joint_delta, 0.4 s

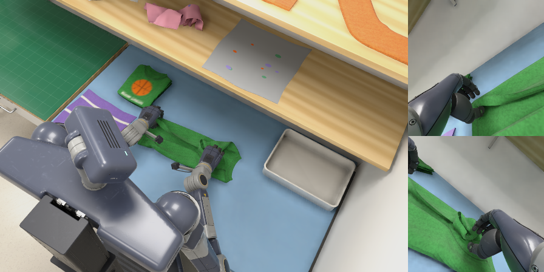R joints 86 28 -121 112 -18 -48 49, 478 -119 849, 41 6 -91, 90 10 42, 28, tips 15 25 125, 21 68 125, 4 68 125, -13 68 122, -28 70 109. L joints -73 -4 59 103 -24 -44 31, 527 167 834, 41 4 -91, -90 -11 -41, 27, tips 15 -25 124, 21 -68 125, 4 -67 125, -12 -68 122, -28 -70 110. Torso joints 580. Base. Camera -202 -395 2224, 47 22 -86, 50 -87 6

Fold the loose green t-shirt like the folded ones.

R447500567517594419435499t500501500i500500499m500500500r500500500l500500500 L520556522524567393380499t500499500i500500500m500500500r500500500l500500500 B500500500
